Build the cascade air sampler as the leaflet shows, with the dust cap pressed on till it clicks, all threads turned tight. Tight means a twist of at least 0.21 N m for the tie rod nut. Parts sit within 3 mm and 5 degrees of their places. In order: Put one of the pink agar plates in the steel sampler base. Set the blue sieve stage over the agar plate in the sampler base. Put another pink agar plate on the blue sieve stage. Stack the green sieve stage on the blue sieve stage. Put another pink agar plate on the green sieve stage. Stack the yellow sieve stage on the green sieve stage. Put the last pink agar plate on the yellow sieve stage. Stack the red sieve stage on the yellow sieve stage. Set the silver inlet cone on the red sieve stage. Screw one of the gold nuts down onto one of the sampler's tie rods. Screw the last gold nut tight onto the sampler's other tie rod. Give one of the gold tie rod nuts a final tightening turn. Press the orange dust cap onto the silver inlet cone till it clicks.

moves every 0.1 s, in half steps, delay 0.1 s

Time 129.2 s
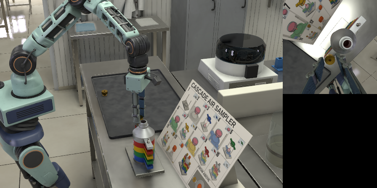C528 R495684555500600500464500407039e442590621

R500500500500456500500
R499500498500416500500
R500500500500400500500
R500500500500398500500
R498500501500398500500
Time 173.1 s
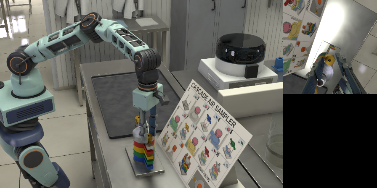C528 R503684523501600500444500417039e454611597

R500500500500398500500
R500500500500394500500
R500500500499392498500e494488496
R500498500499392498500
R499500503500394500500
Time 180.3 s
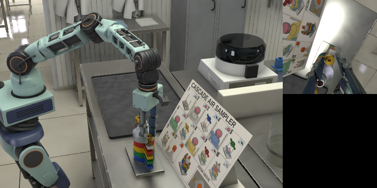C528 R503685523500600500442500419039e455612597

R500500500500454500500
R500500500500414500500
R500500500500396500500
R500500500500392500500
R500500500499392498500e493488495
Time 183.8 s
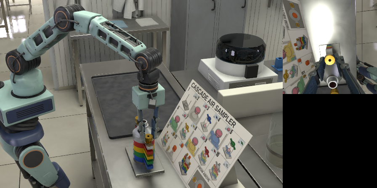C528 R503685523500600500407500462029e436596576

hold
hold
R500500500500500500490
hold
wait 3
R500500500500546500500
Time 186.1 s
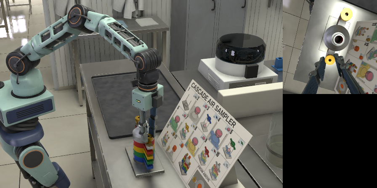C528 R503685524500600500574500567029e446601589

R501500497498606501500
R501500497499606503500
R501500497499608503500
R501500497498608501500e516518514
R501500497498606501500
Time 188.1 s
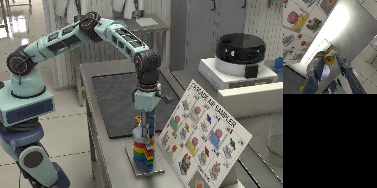C528 R503685523500600500472500404039e454611596

R500498500499392498500
R498500501499392498500
R498500501500392500500e492488493
R500500500500392500500
R503500501500394500500
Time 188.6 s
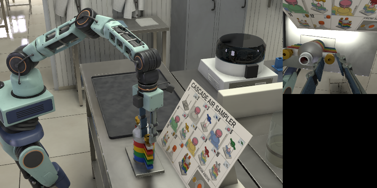C528 R503685523500600500567500426039e451606594

R500500500500392500500
R500500500502392499500
R500500500502392499500
R500500500499394498500e489488492
R500500500499394498500
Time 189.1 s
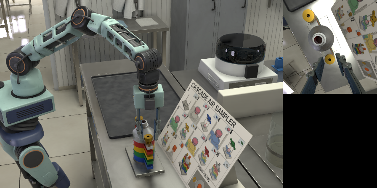C528 R503685523500600500598500519039e447603590

R498500501500394500500
R499500498500392500500
R500498500500392500500
R501500502500394500500
R500500500502392499500e490494489
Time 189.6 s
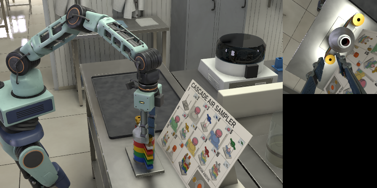C528 R503685523500600500536500593039e444600587

R500500500501392497500
R500500500499392498500
R500500500500392500500
R500500500500392500500
R500500500500394500500
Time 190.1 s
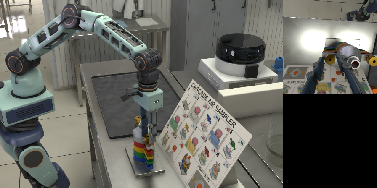C528 R503685523500600500439500579039e441597583

R498498501500392500500
R500500500501392497500
R500500500501394497500
R500500500500402500500
R501500502500440500500
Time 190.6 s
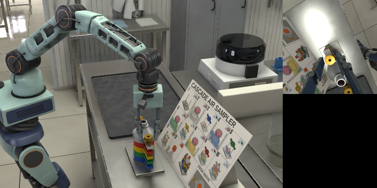C528 R503685523500600500401500489039e436596578

R500500500500478500500
hold
R500500500500500500475
hold
hold
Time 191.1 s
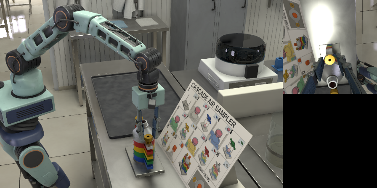C528 R503685523500600500407500462039e436596576

hold
hold
hold
hold
hold
R500500500500546500500
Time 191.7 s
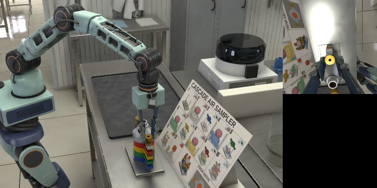C528 R503685523500600500407500462028e436596576

R500500500500592500500e515504520
R500500500500608500500
R500500500501608502500
R500500500501608502500
R500500500499608503500
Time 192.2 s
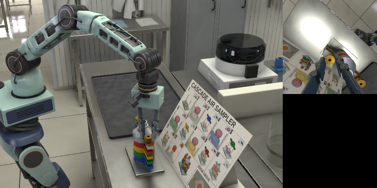C528 R503685523501600501411500545028e438596580

R500500500499608503500
R500500500501608502500
R500500500501610502500
R502500499501608502500
R502500499501606502500e520514517
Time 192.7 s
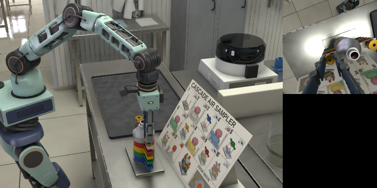C528 R503685523501600500494500600028e442598585

R502500499501606502500
R501500497501608502500
R499500498500610500500
R499500498500610500500
R501500497500608500500
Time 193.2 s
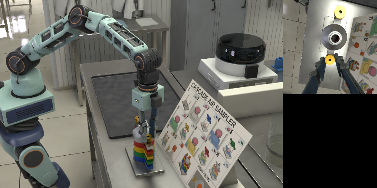C528 R503685523500600500582500558028e446601589

R501500497498610501500
R501500497499602503500e514518515
R501500497499578503500
R501500497498554501500
R499500498498544501500
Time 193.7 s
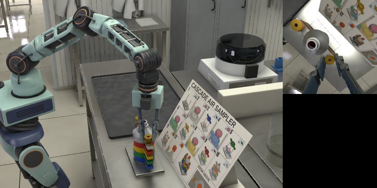C528 R503685524500600500596500473028e449604592

R501500497500540500500
R501500497500538500500
R501500497500540500500
R501500497501540502500
R501500497501540502500
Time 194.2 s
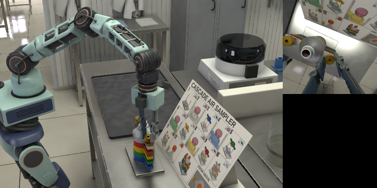C528 R503685524501600500579500438028e450605593

R499500498498540501500
R499500498498540501500
R501500497500540500500
R501500497500540500500e509514504
R501500497500540500500
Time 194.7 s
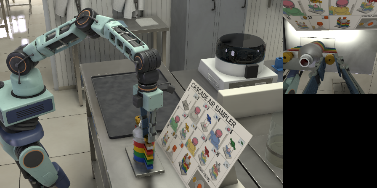C528 R503685524501600500551500414028e451607594

R501500497501540502500
R501500497501530502500
R499500498500520500500
R499500498500516500500
R499500498500514500500
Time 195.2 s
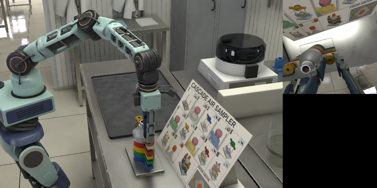C528 R503685524500600500525500403028e452609595

R500500500500496500500
R500500500500490500500
hold
hold
hold
R500500500500510500500
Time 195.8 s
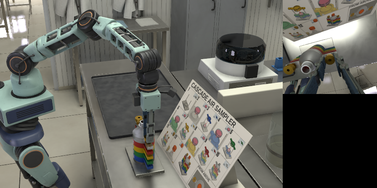C528 R503685524500600500525500403028e452609595

R500500500500522500500
R500500500500528500500
R500500500500530500500
R500500500500530500500
R500500500500528500500
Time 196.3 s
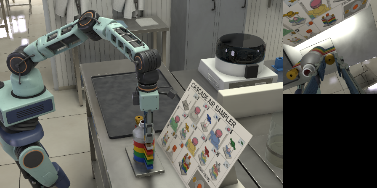C528 R503685524500600500508500400028e453609596

R500500500500518500500
hold
hold
R500500500500502500513
hold
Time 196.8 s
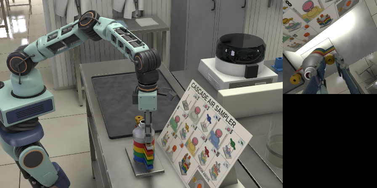C528 R503685524501600500496500400028e453609596

hold
hold
R500498500
R500482500
R500464500500494500500
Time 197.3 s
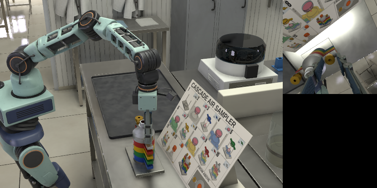C528 R503685524501600500495500400041e453609596

R499458503500482500500
R497462508500470500500
R497470515500464500500
R494476523500464500500
R492484529501464502500e495484525
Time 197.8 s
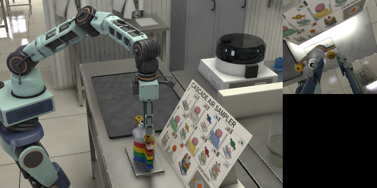C528 R503675525501600500515500401041e450604597

R493490530501464502500
R492498533500464500500
R491500534500462500500
R491498534500464500500
R492500533500464500500
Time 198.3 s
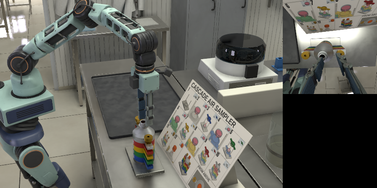C528 R500673534500600500548500412041e448598604

R491500536500464500500
R492500533501464502500
R493500535501464502500
R492500533500464500503
R491500536502462499503
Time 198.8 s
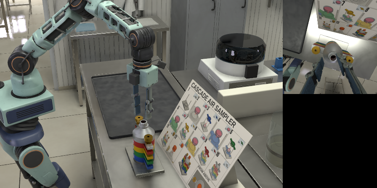C528 R498673543500600500575500434041e444592611

R490500532500464500503
R491506531500464500500
R493512530500464500500
R493520526501464502500
R495526521501464502500
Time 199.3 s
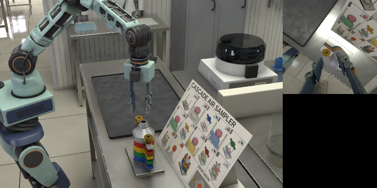C528 R496674552500600500594500465044e438586616

R497532513500470500500e501502506
R496534506500478500500e506506504
R499532503500488500500e507508501
R500526500
R499516498
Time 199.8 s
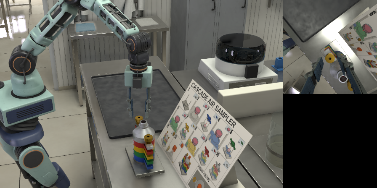C528 R495683556499600500599501489044e438587617

hold
R500500500
hold
R500500500500500500469
R500500500
hold
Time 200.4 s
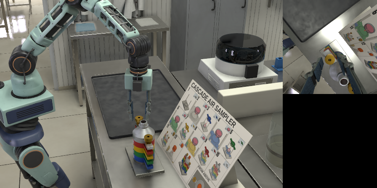C528 R495685555500600500599500489044e439587617

hold
hold
hold
R500500500500504500500
R500500500500518500500
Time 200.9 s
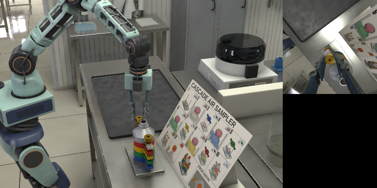C528 R495685555500600500599500489029e439587617

R500500500500532500500
R500500500500538500500
R500500500500538500500
R500500500500528500500
R500500500500518500500
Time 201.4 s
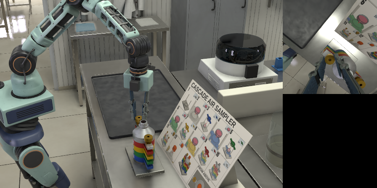C528 R495685555500600500593500463029e440589619

R500500500500516500500
R500500500500514500500
R500500500500514500500
R500500500500514500500
R500500500500514500500
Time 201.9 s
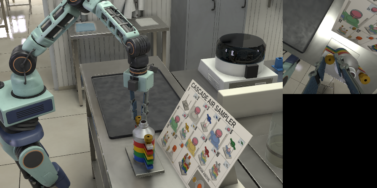C528 R495685555500600500586500450029e441589619

R500500500500496500500
hold
hold
hold
hold
R500500500500512500500
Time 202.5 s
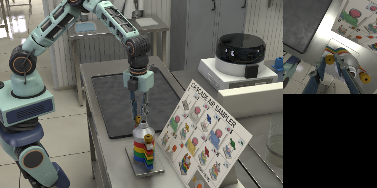C528 R495685555500600500586500449029e441589619

R500500500500526500500
R500500500500532500500
R500500500500534500500
R500500500500534500500
R500500500500532500500
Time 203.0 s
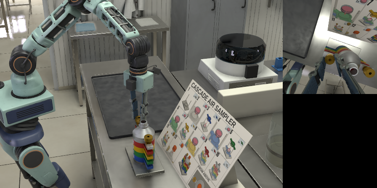C528 R495685555500600500573500432029e442590621

R500500500500520500500
hold
hold
R500500500500502500515
hold
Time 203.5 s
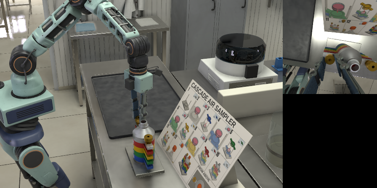C528 R495685555500600500563500422029e442591621

hold
hold
R500496500
R501480502
R503462505
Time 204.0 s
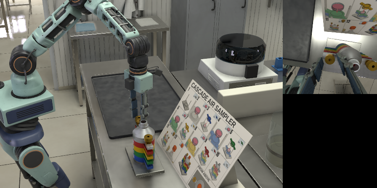C528 R495685555500600501562500422044e442591622

R505444522500498500500
R510438542501496502503
R520466570501494502500
R531506590498492501504e493504551
R541530598498490501500e503516555
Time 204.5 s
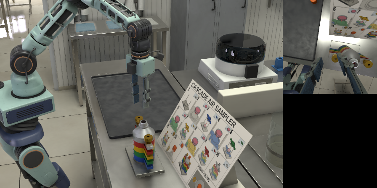C528 R498672565500600501564500423047e437587626

R548540594500490500500
R556546583500492500500
R563552578500492500504
R570552570502490499500
R574552561502490499500
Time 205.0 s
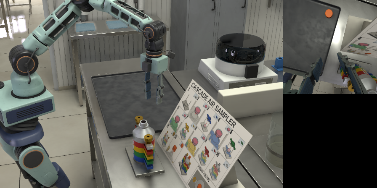C528 R512683589499600499571500429052e441594637

R578552552500492500500
R583552547501492497500
R589554542501490497500
R588556536501490497500
R575562529501492497500
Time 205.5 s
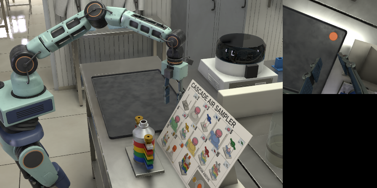C528 R534698604499600499577501436052e454613635

R557564520501494497500
R535554511
R517540502
R506520499
hold
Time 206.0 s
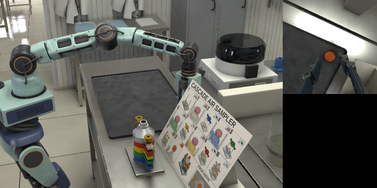C528 R547713609499600500580501439052e462632627

hold
hold
R498514501
R498528501
R498530501
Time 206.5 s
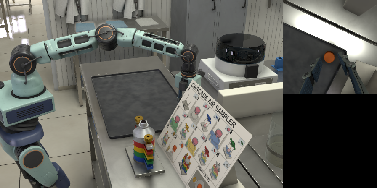C528 R547715609500600500580500439052e462632628

R500522500
R500510500
R500502500
hold
hold
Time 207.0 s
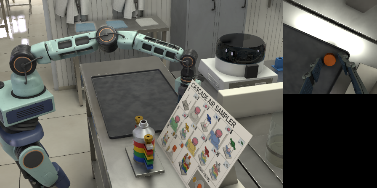C528 R547720609500600500580500439052e463634628

R500500500500498500470
hold
R500500500500500500500
hold
hold
